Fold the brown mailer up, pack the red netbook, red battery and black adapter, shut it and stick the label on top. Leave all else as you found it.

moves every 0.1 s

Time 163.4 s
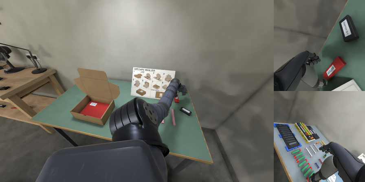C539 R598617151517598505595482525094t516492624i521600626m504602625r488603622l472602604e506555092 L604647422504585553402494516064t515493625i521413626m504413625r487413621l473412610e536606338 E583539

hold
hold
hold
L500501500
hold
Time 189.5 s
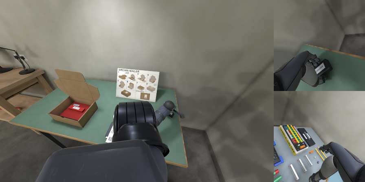C539 R598617151517598505595482525094t516492624i521600626m504602625r488603622l472602604e506555092 L571663376492599512430503429038t515482625i521429626m504429626r488430622l473426609e496635305 E583539

L500500500t500499500i500502500m500501500r500506500l500505500
Lt500490498i500504498m500501499r500501499l500507500
Lt501480496i500506498m500502499r500502499
Lt501476495i500509498m500504499
L500497500t501479495i500511497m500505498
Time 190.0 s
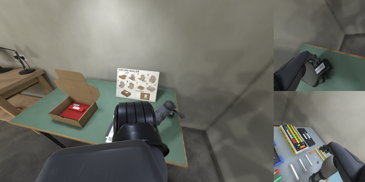C539 R598617151517598505595482525094t516492624i521600626m504602625r488603622l472602604e506555092 L571664376492599512430503429035t516480624i521430625m504430625r487431622l473433609e497635305 E583539

L500487500i500512497m501507498l500501500
L500474500
L500460500t500480495
L500451500m500506498
L500447500
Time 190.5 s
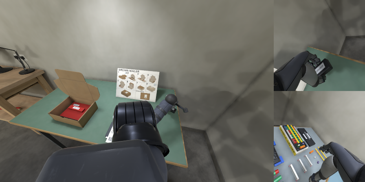C539 R598617151517598505595482525094t516492624i521600626m504602625r488603622l472602604e506555092 L571645376492599513430504429035t516480624i521430625m504430625r487431622l473434609e499633310 E583539

L500451500
L500469500
hold
hold
L500500500
hold
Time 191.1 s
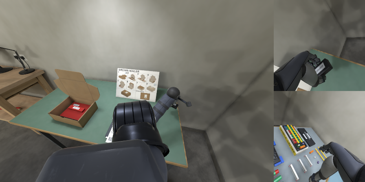C539 R598617151517598505595482525094t516492624i521600626m504602625r488603622l472602604e506555092 L571635376492599512430503429035t516480624i521430625m504430625r487431622l473434609e503631315 E583539

Lt499480495 B497500500
B491500501
B485500501
B479500502
B472500502
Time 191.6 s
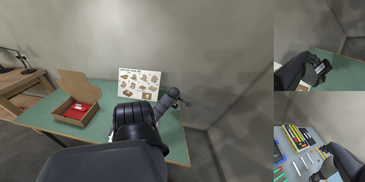C539 R598617151517598505595483525094t516492624i521600626m504602625r488603622l472602604e506555092 L571635376492599512430503429035t516480624i521430625m504430625r487431622l473434609e503631315 E583539

B466500503
B461500503
B456500503
B451500504
B446500504
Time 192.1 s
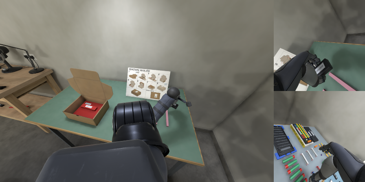C539 R598617151517598505595483525094t516492624i521600626m504602625r488603622l472602604e506555092 L571635376492599512430503429035t516480624i521430625m504430625r487431622l473434609e503631315 E583539

B442500505
B438500505
B435500505
B432500505
B429499506
